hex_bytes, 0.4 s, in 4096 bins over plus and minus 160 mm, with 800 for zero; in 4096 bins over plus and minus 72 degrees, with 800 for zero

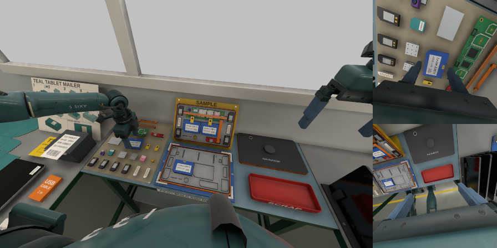R 324 209 214, 0 100 0, 98 0 -21, 110. L -242 475 400, -1 100 0, 10 0 99, 64. Base. Head 12 43. Camera 1267, 0 69 73, 100 0 0

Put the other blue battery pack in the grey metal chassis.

8008008008008008000007F98018A98008007F26A4800800800800800
